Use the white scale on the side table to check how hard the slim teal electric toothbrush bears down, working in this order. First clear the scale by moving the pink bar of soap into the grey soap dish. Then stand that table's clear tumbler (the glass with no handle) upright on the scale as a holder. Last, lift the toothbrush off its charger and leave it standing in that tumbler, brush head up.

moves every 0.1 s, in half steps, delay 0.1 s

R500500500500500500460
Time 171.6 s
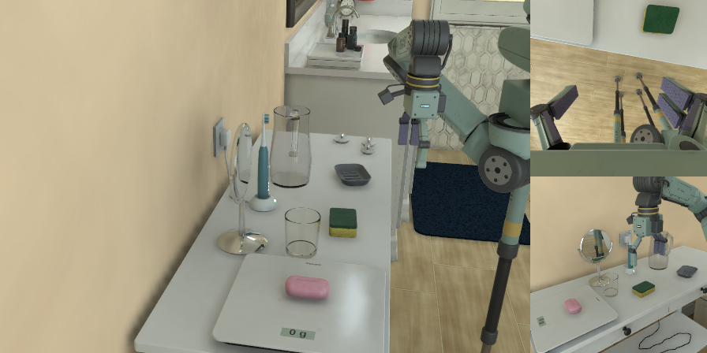C523 R585613547500600500503500600120e596582631

R492504491501500504460
R478512474501502510460
R461522454503504519462e477484467
R447528437502504524500e452496449
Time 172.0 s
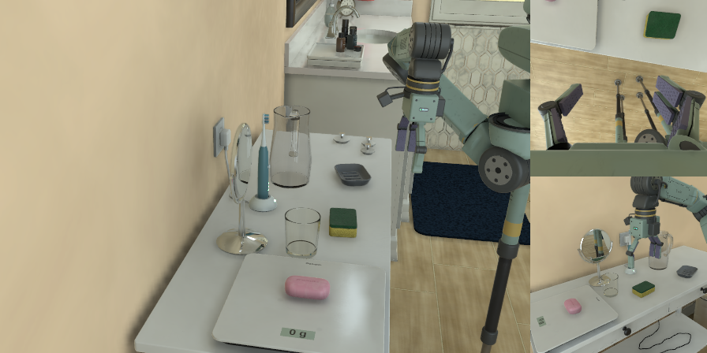C523 R582614543495600500504500600105e595581629

R438534427502504530500e432512435
R434536422503504531500e436510428
R434536422503506534500e441510424
R433534421503506534500e447508422
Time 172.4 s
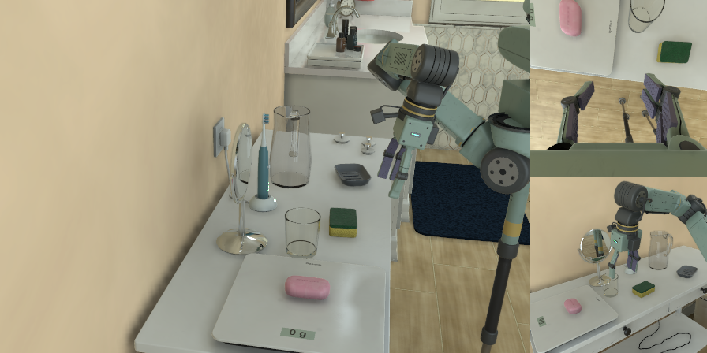C523 R567623526472596504508498600078e581582612

R434534422502504533500e447518419
R434534422503504534500e453518417
R433536421503504534500e466506413
R433534421503506534500e467514415
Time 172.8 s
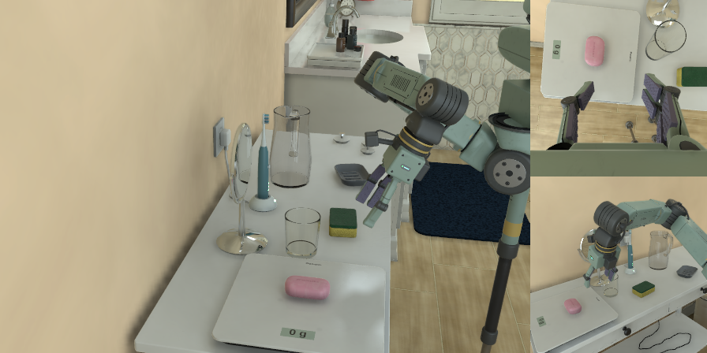C523 R554630510452587508512498599078e572584595

R435534424502504533500e466526413
R441532430502504530500e475520421
R452524444501504526500
R469516461500502518500
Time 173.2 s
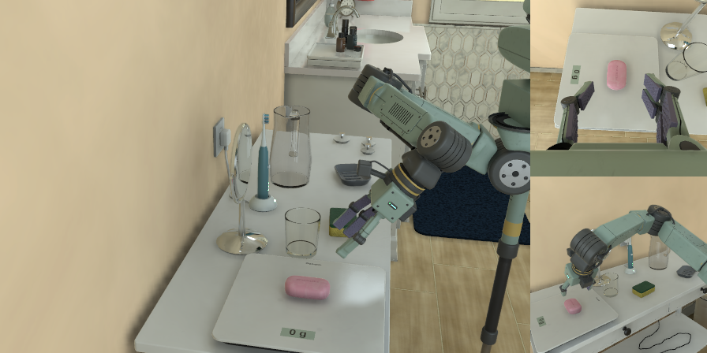C523 R543636497437576511516499599078e568587581

R482508479499500511500
R491504489
hold
hold
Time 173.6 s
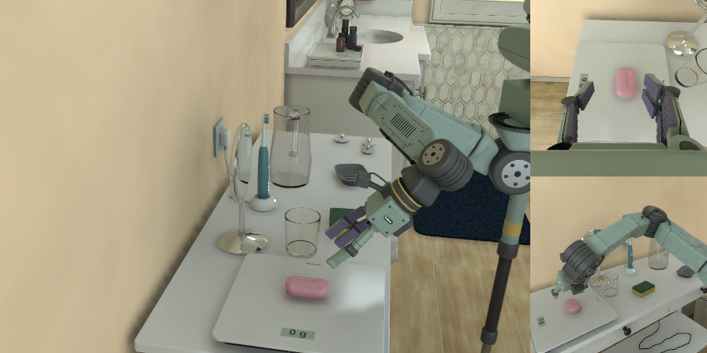C523 R540637492432572511516500599078e567588575

R500500500
hold
hold
R492516509
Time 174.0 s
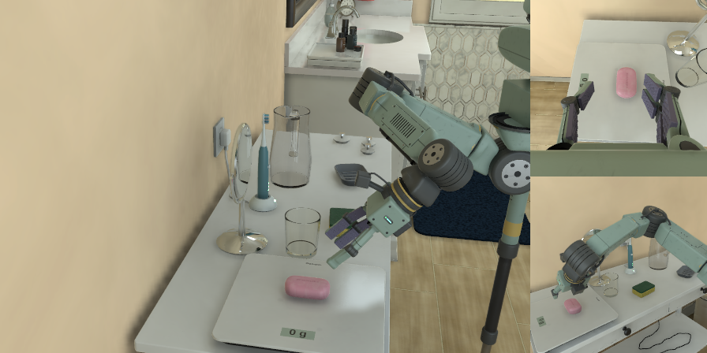C523 R540637492432572511516500599078e567588575

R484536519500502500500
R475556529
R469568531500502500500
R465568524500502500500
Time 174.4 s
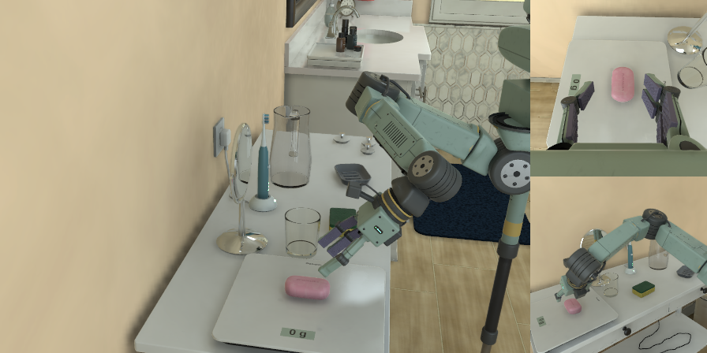C523 R535648497432572512517500599078e565592579

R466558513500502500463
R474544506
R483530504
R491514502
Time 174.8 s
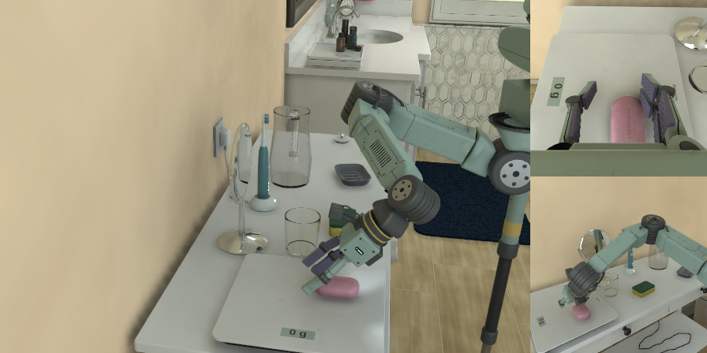C523 R529657499432572512518500598062e563597580

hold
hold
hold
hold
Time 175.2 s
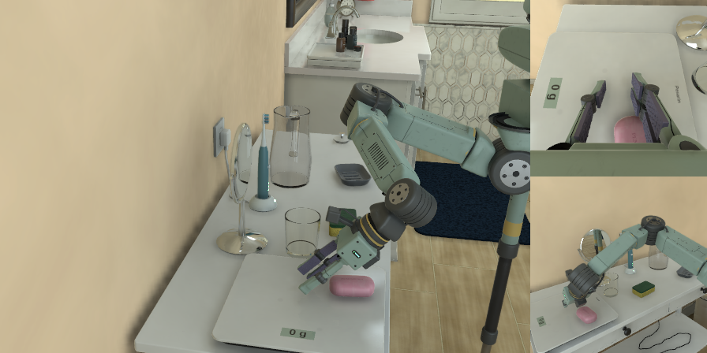C523 R529658499432572512518500598041e563598580

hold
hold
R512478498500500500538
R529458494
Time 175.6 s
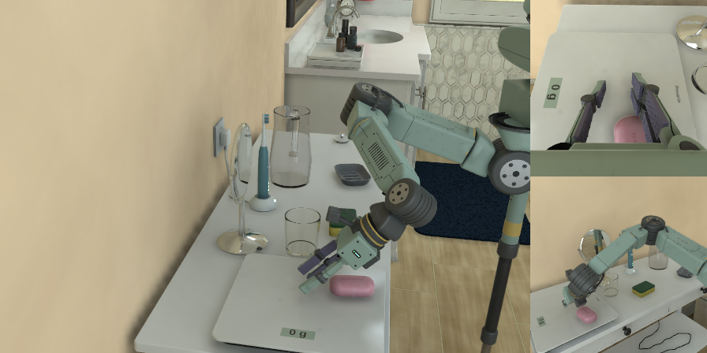C523 R529658499432572512518500598041e563598580

R560452496500496500500
R584460503500492500500
R597474507500488500500
R594488509500488500500
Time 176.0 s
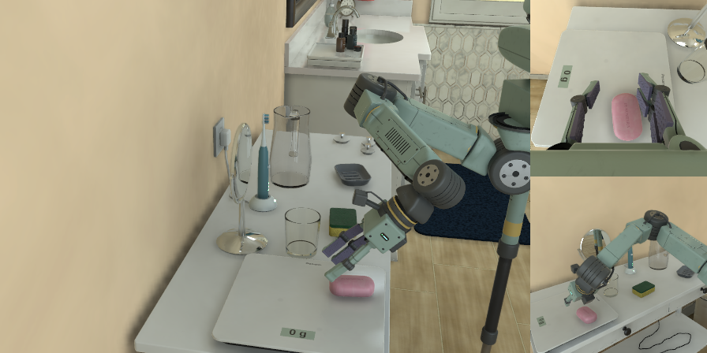C523 R543649499431572509514501599066e565592581

R572498507502492499500
R546498505502494499500
R525500502
R513500502
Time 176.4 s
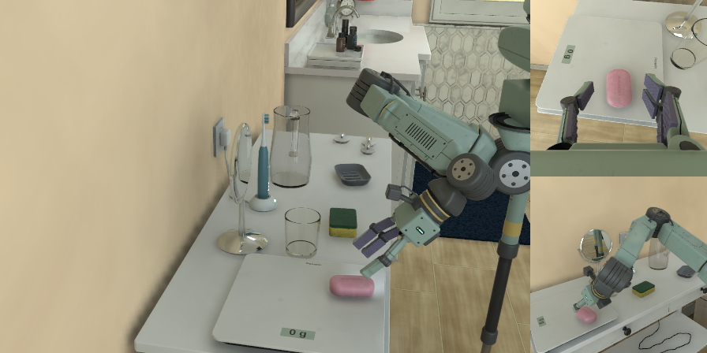C523 R556648501431572505507500600079e567590581

hold
hold
hold
hold
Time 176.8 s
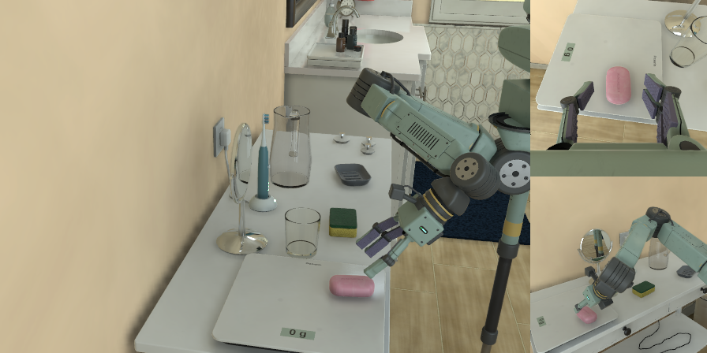C523 R557648501431572505508500600079e567589581

hold
R492514499500498500500
R482528500500494500500
R476538502500494500500
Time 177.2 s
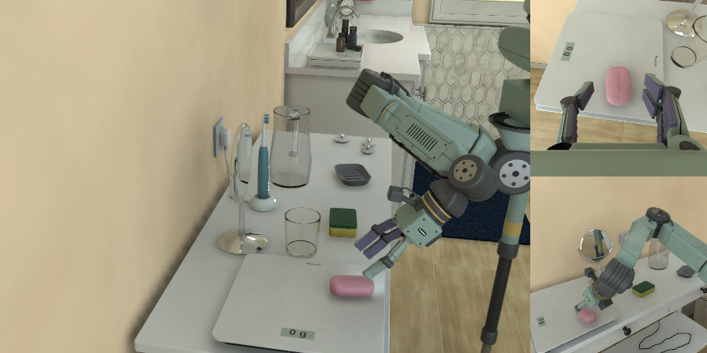C523 R556649501431572505507500600079e567590581

R474540504500494500462
R480534501
R486524502
R493512501
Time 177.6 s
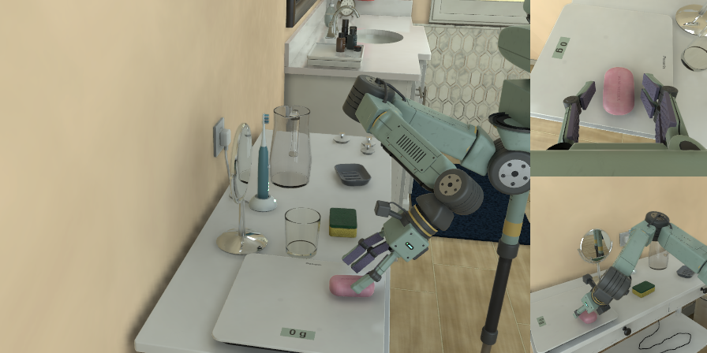C523 R551657501431572502503500600071e565594583

hold
hold
hold
hold
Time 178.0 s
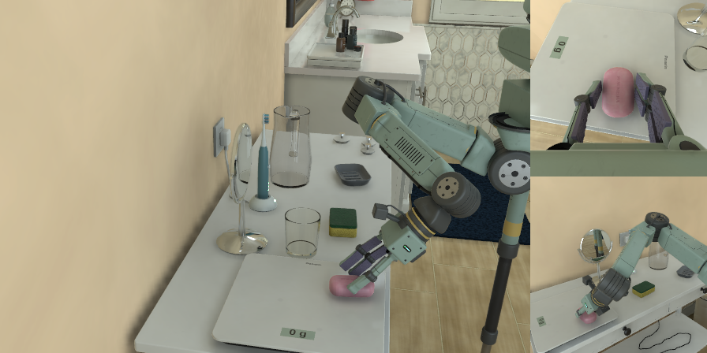C523 R551658501431572502503500600054e565595584

hold
R500482500
R500464500
R500448500
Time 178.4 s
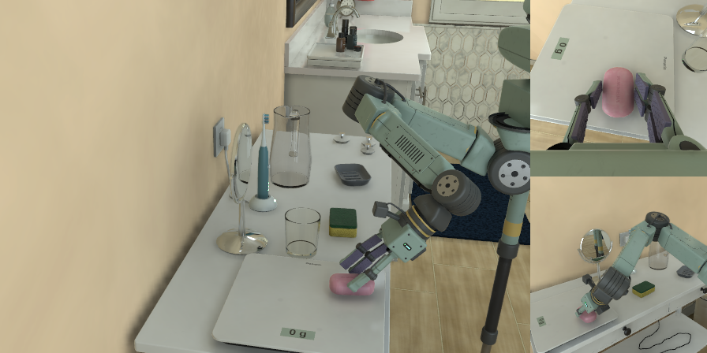C523 R551656501431572502503500600053e565594584

R499444498
R499452498
R500466500
R500482500
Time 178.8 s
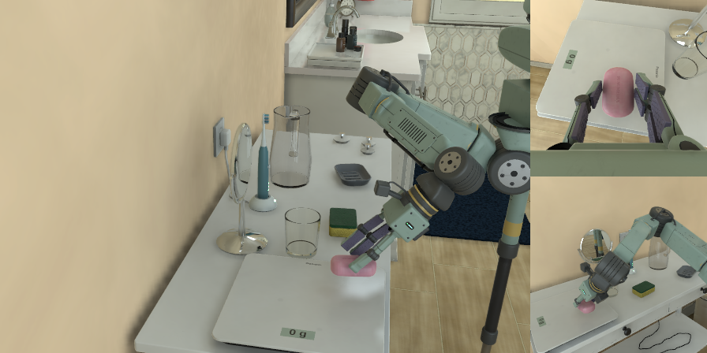C523 R551645501431572502503500600053e567590586

hold
hold
hold
R504494526500506500500
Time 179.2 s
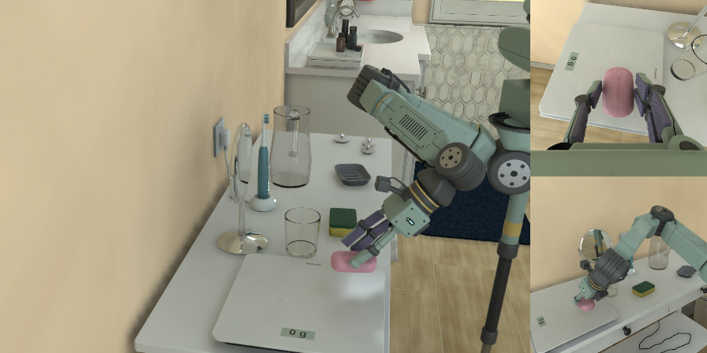C523 R551644501431572502503500600053e568589586

R508488553500514500500
R512482582500522500500
R513478599500528500500
R515476613500530500500
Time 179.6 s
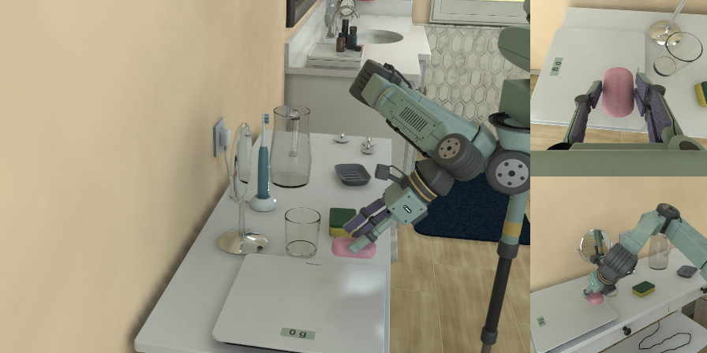C523 R552641514431572510514500599053e570587592

R516474615503532500500
R516476615503532500500e538498576
R516480615502532499500
R516486618500532500500
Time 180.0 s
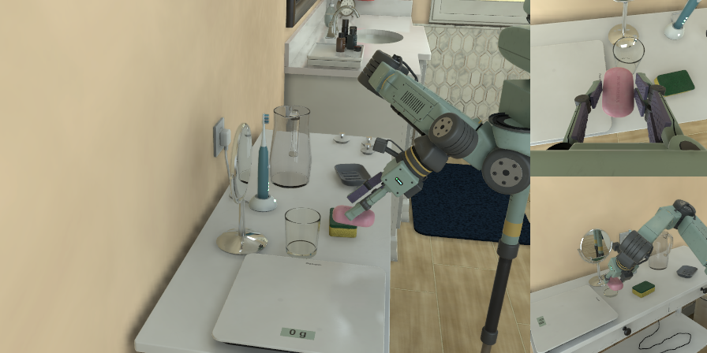C523 R555636537435572524535500594053e577585609

R516488618500532500500
R516492618502532499500e573492580
R517496619502532499500e587482575
R517498619503532500500
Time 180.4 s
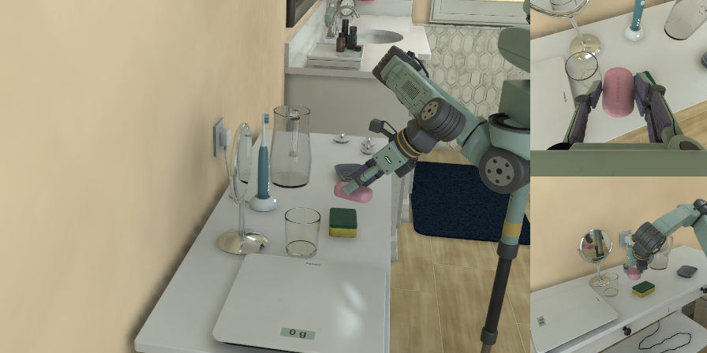C523 R558634562442572538555500583053e589586627

R517498616501530502500
R516500618500532500500e594510565
R517500616502532499500
R519504615502532499500
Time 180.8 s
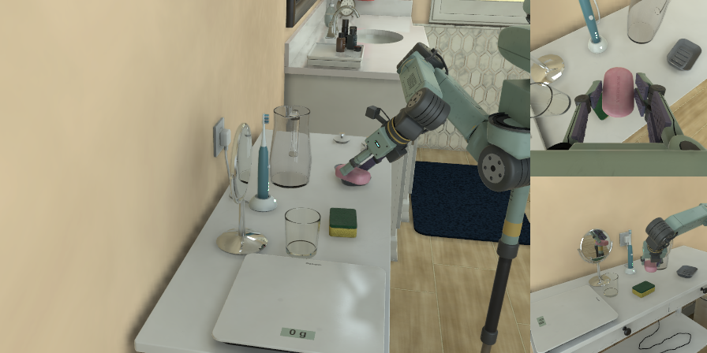C523 R561634587452572550572501569053e608587643

R519512618500532500500
R516520615501530502500e593516536
R516524612503530500500e592506525
R516532612502532499500e585502517
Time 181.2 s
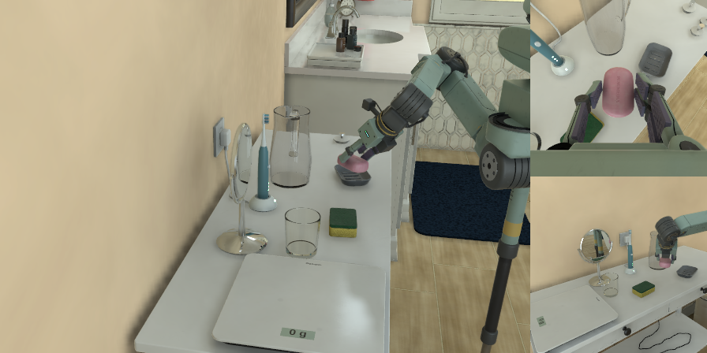C523 R564637611464572559586500551053e627592653

R516540612500532500500e578506512
R516542609500530500500e568502506
R517540606500530500500e556508505
R514540603500530500500
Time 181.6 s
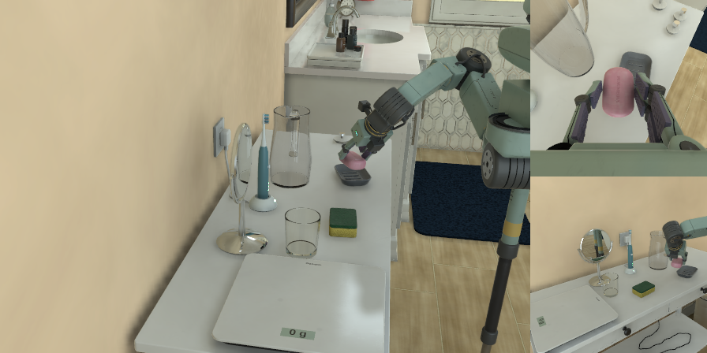C523 R568646637481572566596500528053e647593656

R512542592501526502500
R508538562501520502500
R503532529501514502500
R499522508500508500500
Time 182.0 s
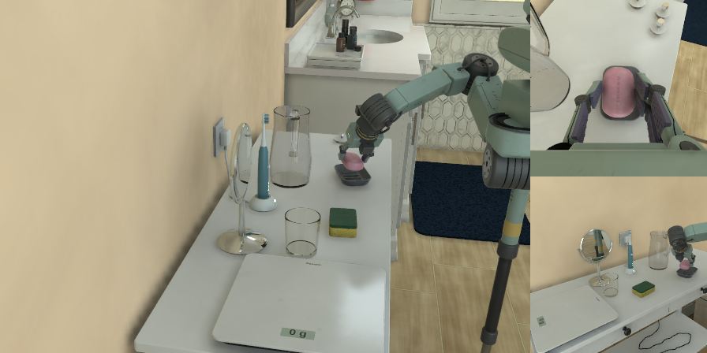C523 R570653650490572569599500514053e651597658

R500512503
hold
hold
hold
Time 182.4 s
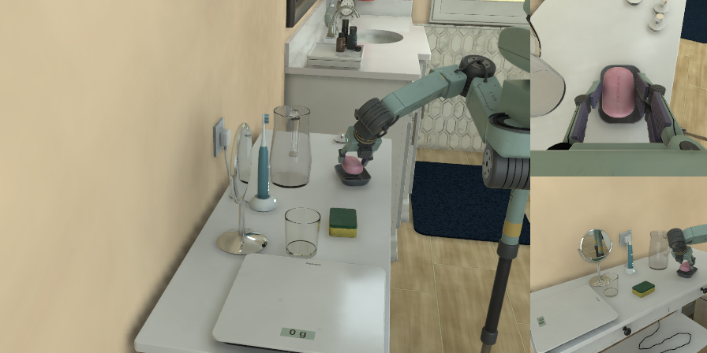C523 R570656651492572569599500512053e649598658

hold
hold
R501512507
R502526512
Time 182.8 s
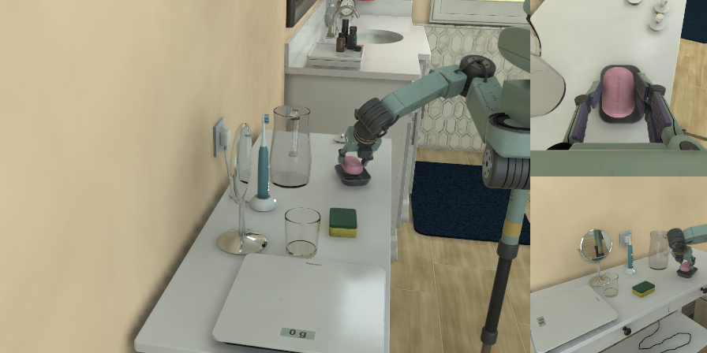C523 R570656651492572569599500512053e649598658

R502526509
R501520502
R500514500
R500510500
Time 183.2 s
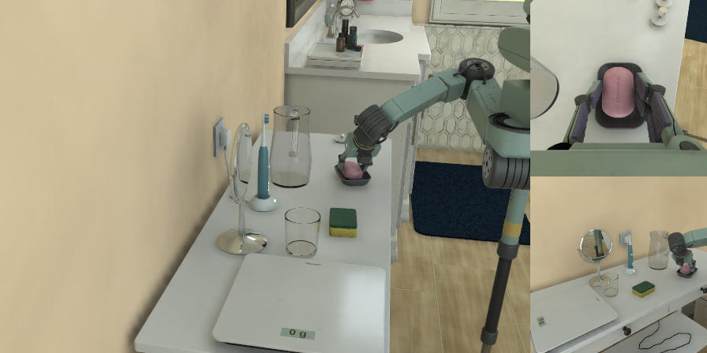C523 R570661653492572569599500512053e649600659

R500506500
hold
hold
R500500500
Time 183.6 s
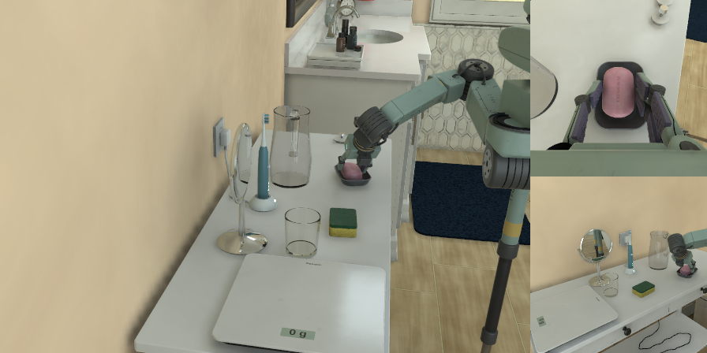C523 R570661653492572569599500512053e649601659

hold
hold
hold
R500500500500500500510
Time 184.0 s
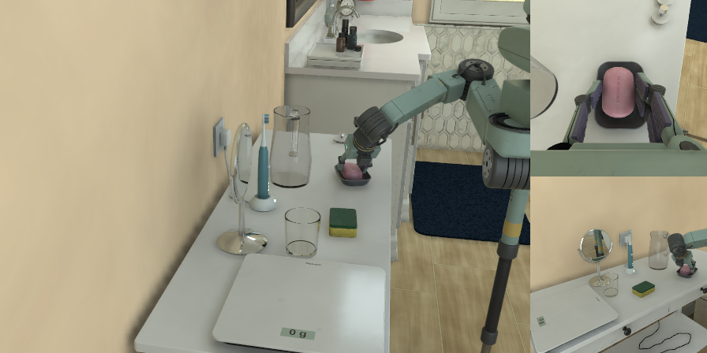C523 R570661653492572569599500512053e649601659

R500500500500500500509
hold
hold
hold
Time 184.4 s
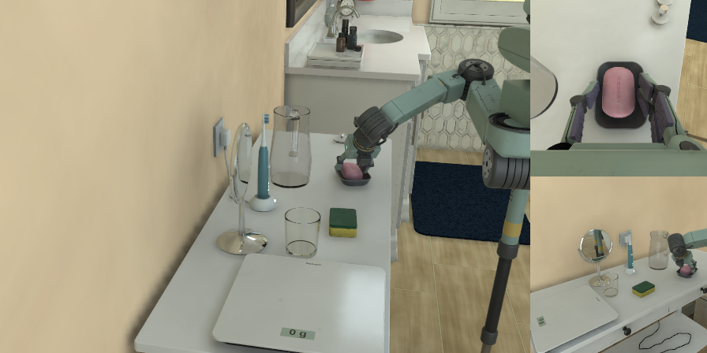C523 R570661653492572569599500512062e649601659

hold
R500480497
R500458487500498500540
R492448462500488500540
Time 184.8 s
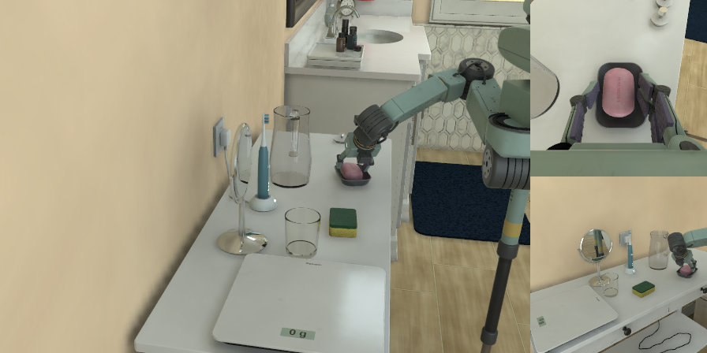C523 R570659652492572569599500512062e650600659

R480454436502476499540
R471464417502468499537
R468472407500464500500
R468478407500462500500
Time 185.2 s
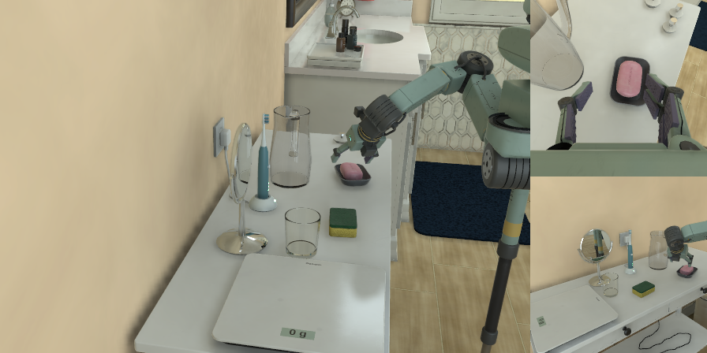C523 R565649636478572566595500532092e644594657

R467480405500462500500
R467478405500462500500
R467478402498462501500
R468478404500462500500
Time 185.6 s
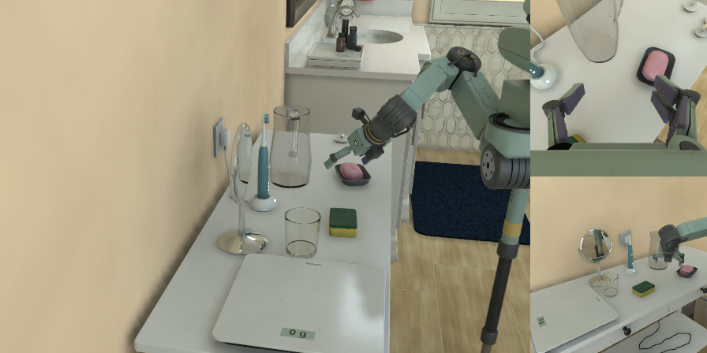C523 R559645618462572559584499554104e637592655

R467478405500462500500e437506490
R467478405500462500500e436508489
R467480405498462501500
R468484404498462501500e435510482
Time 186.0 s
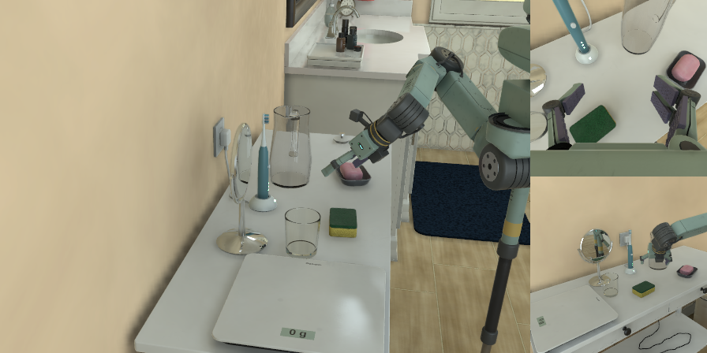C523 R553640598448571547566499575104e624592652

R468488404498462501500e432514479
R468494404500462500500e436506473
R468498404501462502500e440500469
R470504402500462503500
